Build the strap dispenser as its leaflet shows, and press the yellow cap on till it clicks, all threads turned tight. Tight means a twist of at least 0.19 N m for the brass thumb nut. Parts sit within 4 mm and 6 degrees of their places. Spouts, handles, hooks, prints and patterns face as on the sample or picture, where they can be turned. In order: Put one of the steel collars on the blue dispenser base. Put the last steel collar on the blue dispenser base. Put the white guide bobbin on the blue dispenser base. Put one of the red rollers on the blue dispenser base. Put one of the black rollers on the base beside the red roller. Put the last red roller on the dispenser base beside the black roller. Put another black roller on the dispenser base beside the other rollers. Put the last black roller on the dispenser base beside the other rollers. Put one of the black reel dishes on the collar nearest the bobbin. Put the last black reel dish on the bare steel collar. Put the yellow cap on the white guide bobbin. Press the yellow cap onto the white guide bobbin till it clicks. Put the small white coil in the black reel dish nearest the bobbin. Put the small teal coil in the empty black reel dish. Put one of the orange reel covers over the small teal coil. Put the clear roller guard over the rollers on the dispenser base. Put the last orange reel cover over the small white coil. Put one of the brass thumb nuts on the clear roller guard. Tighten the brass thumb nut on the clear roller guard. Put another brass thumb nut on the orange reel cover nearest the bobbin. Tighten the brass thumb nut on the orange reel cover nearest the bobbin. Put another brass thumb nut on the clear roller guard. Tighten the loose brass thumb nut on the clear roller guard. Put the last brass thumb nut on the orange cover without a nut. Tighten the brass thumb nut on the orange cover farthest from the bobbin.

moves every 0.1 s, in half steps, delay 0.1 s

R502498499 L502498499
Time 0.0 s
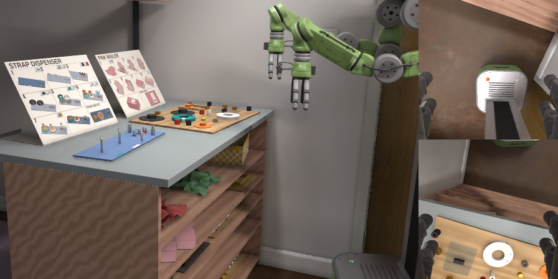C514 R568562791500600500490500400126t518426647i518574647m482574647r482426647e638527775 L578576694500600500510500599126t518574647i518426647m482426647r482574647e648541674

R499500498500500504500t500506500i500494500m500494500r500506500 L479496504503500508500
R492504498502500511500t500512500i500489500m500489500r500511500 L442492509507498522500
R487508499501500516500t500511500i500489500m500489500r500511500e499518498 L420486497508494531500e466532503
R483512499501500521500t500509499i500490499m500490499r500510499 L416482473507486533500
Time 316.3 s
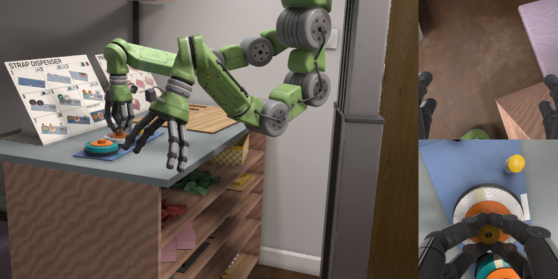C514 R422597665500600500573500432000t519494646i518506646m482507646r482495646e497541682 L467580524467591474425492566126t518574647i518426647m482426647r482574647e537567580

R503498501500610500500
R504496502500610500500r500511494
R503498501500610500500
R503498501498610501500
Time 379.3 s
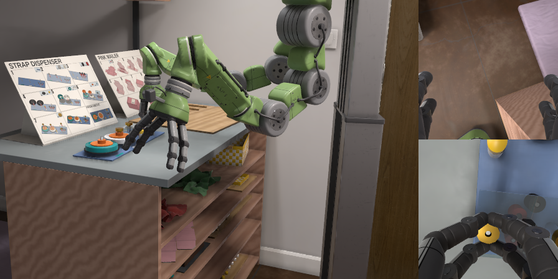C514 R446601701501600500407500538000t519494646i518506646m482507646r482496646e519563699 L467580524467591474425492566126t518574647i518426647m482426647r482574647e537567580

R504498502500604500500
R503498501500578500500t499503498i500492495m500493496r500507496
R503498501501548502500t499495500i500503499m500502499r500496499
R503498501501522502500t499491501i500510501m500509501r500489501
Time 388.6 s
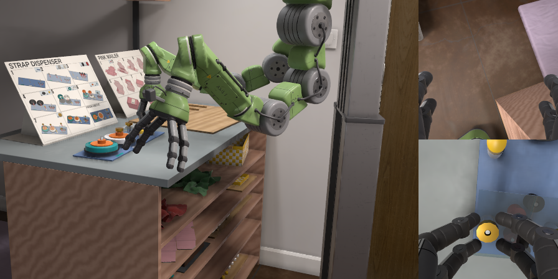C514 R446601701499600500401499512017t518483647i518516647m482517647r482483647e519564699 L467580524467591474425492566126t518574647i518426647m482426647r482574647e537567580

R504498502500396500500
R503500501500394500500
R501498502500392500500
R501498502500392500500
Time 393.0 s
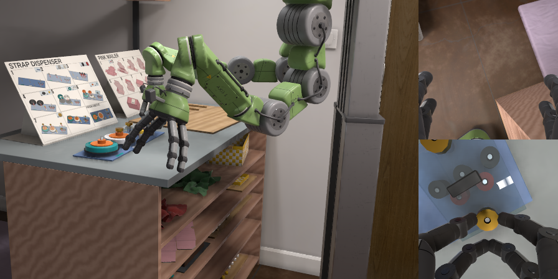C514 R449601697500600500573500569020t519482645i518518645m482505645r482496645e526549698 L467580524467591474425492566126t518574647i518426647m482426647r482574647e537567580

Rt500531483i500457473
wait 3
R500498500498514501500
R499498498498528501500
R499498498500532500500
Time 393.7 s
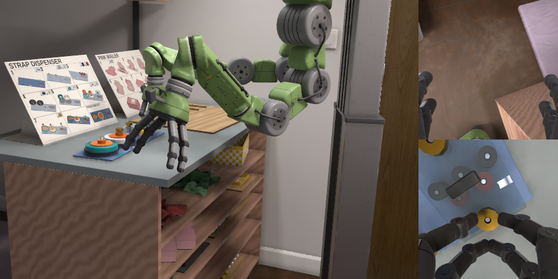C514 R449601697500600499580500561019t519482645i518518645m482505645r482496645e525549698 L467580524467591474425492566126t518574647i518426647m482426647r482574647e537567580

R497498499500530500500
R500498500500520500500
hold
hold
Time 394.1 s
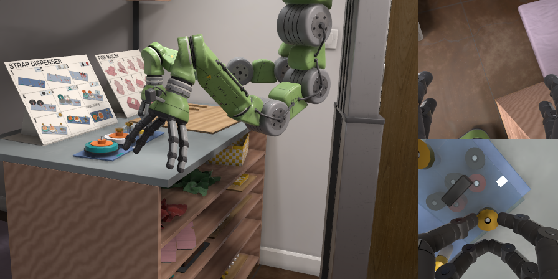C514 R448601697500600499587500549019t518482645i518517645m482505645r482496645e525550698 L467580524467591474425492566126t518574647i518426647m482426647r482574647e537567580

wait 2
R500498500501516502500
R497498499500530500500
R497498499500534500500
R497498499500532500500
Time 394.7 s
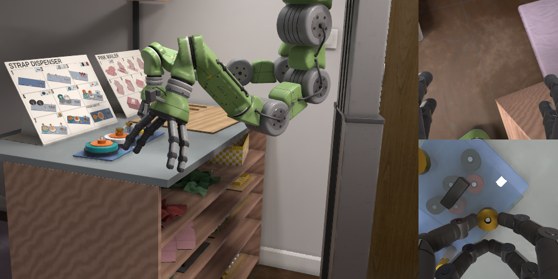C514 R448601697500600500593500536019t518482645i518517645m482505645r482496645e524550698 L467580524467591474425492566126t518574647i518426647m482426647r482574647e537567580

R500498500500522500500
hold
hold
R504498502500490500500
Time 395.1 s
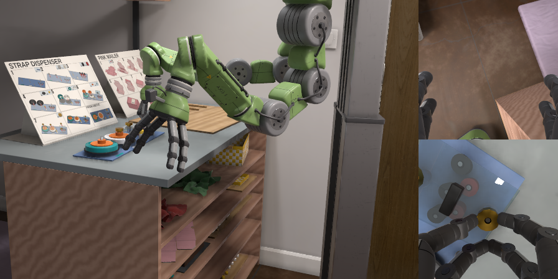C514 R447601696500600500597500525019t517482645i518518645m482505645r482496645e523551698 L467580524467591474425492566126t518574647i518426647m482426647r482574647e537567580

R506498501500482500500t501524489i500466482m500468478r500532478
R504498502498488501500t500508497i500487496m500488494r500512494
Rt500499500i500500501m500501500r500499500
Rt500499500i500501500
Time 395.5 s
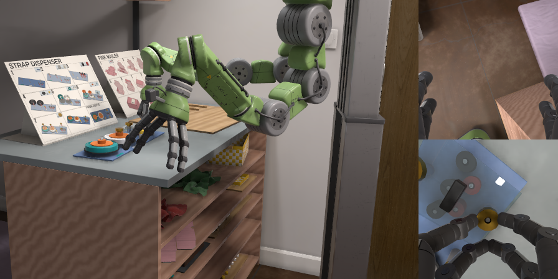C514 R448601697500600499594500534021t517482646i518518646m482505645r482495646e524550698 L467580524467591474425492566126t518574647i518426647m482426647r482574647e537567580

Rt500499500i500501500m500501500r500499500
Rt500498499i500501499m500501499r500499499
Rt500494500i500505500m500506500r500494500
Rt501492501i500509500m500515501r500486501
Rt501495501m500516501r500484501
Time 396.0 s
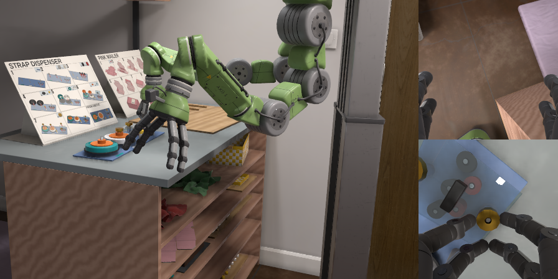C514 R447601697500600499594500533031t517476646i518523646m482510645r482490646e524550698 L467580524467591474425492566126t518574647i518426647m482426647r482574647e537567580

Rt501499501i500503501
Rt500502500i500498500
Rt500502500r500497500
hold
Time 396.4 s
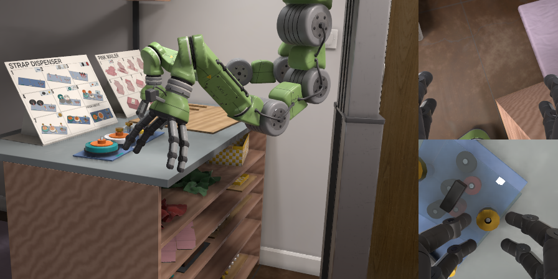C514 R447601697500600499594500533036t518474646i518526646m482524646r482476647e524551698 L467580524467591474425492566126t518574647i518426647m482426647r482574647e537567580

hold
R505480504500502500500
R506462510500506500500t500498500i500502500m500503500r500497500
R512460523500518500500
R519466538497530499500r500498500
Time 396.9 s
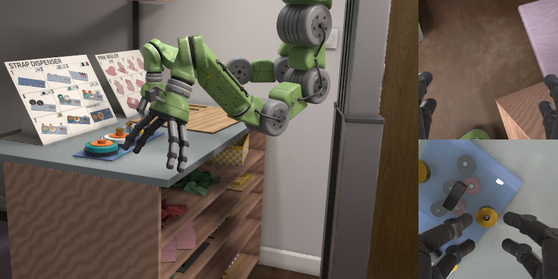C514 R448596698500600499595500530037t518474646i518527646m482526646r482474647e525548699 L467580524467591474425492566126t518574647i518426647m482426647r482574647e537567580

R522480545497534499500
R523492547497536499500
R523500547496536498500
R521500548497536499500
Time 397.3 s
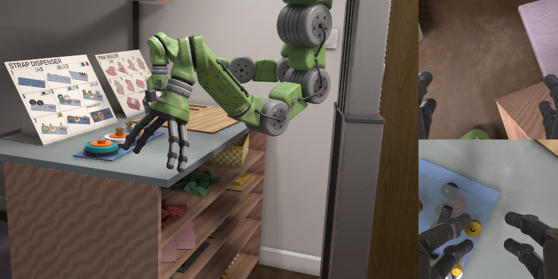C514 R453592707500600497600501503039t518473646i518528646m482527646r482473647e528549703 L467580524467591474425492566126t518574647i518426647m482426647r482574647e537567580

R522500550497536499500
R524500549497536499500
R523500547496536500500
R524500549496536500500
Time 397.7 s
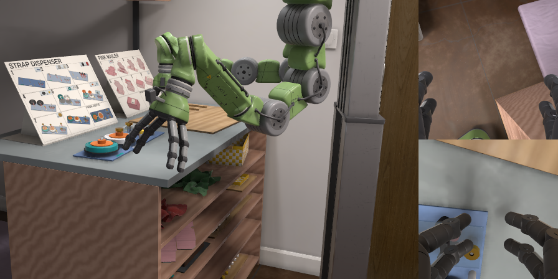C514 R458593718499600494597500476039t518473646i518528646m482527646r482473647e532551707 L467580524467591474425492566126t518574647i518426647m482426647r482574647e537567580

R524500549498536501500
R522500550498536501500
R524500549498536501500
R524498549498534501500
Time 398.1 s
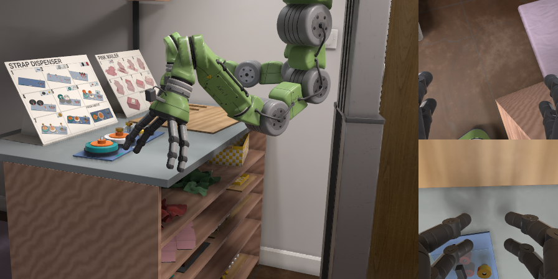C514 R462593728496600493587500450039t518473646i518528646m482527646r482473647e536554711 L467580524467591474425492566126t518574647i518426647m482426647r482574647e537567580

R524500549497534502500
R525500550497536502500
R525500550498536501500
R525500550498536501500
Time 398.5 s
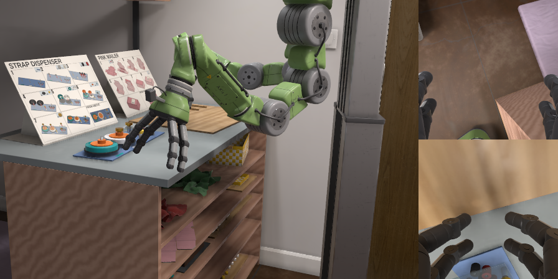C514 R468593739492599492570500428039t518473646i518528646m482527646r482473647e539556714 L467580524467591474425492566126t518574647i518426647m482426647r482574647e537567580

R525500550498536501500
R525500550498536501500
R525500550499536503500
R525500550499536503500
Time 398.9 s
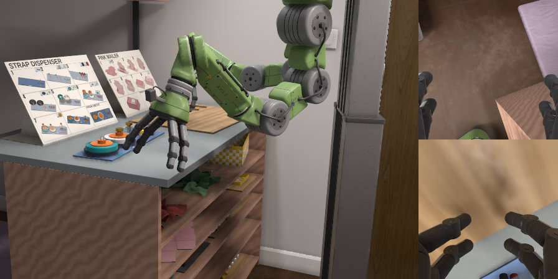C514 R473593750489599493548500412039t518473646i518528646m482527646r482473647e542558717 L467580524467591474425492566126t518574647i518426647m482426647r482574647e537567580

R528500551499536503500
R528500551499536503500
R528500551499536503500
R525498550499536503500
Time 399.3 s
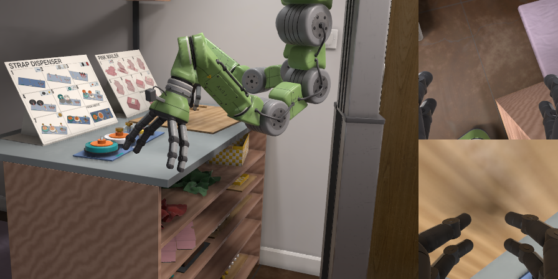C514 R479593761485599496521499402039t518473646i518528646m482527646r482473647e545561721 L467580524467591474425492566126t518574647i518426647m482426647r482574647e537567580

R527500549499536503500
R528500551502536503500
R529500553502536503500
R529500550499536503500
